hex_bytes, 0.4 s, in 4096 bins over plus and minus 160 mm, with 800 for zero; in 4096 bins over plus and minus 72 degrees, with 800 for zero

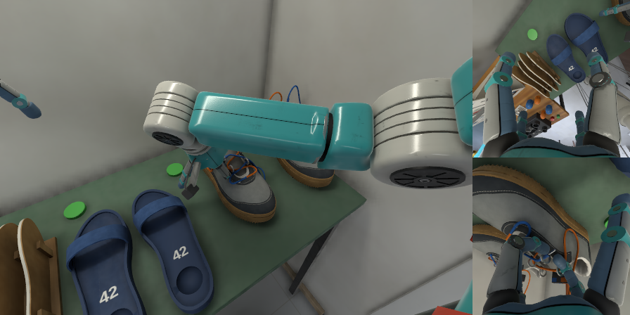R -38 360 354, 21 87 44, -53 -28 80, 13, tips 0 -13 111, 96 0 108, 0 13 111, -92 0 112. L -309 150 193, 0 100 0, 81 0 59, 126, tips 0 73 123, 73 0 123, 0 -73 123, -73 0 123. Base. Head -36 44. Camera 463, 0 70 71, 100 0 0

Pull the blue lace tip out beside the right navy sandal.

8047FA805800800800F7B8008337FF8008008008007D07FF800800800800800800800800800000800800800800800800800800800800800800800800800800800
